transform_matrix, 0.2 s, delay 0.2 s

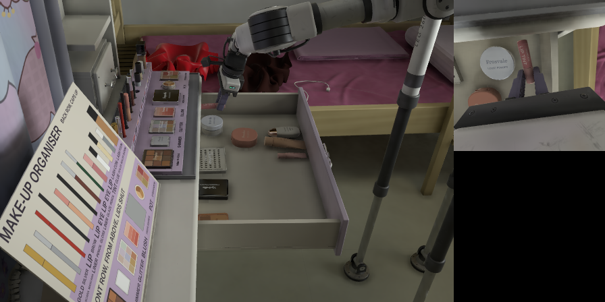R 636 -378 63, 25 -14 -96, -6 -99 13, 18. Base. Camera 884 899 804, -17 -80 -58, -98 20 2
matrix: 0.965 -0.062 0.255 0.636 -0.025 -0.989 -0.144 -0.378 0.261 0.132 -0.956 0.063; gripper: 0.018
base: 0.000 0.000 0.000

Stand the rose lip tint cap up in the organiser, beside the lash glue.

matrix: 0.854 0.430 0.294 0.625 0.451 -0.893 -0.002 -0.368 0.261 0.134 -0.956 0.065; gripper: 0.014
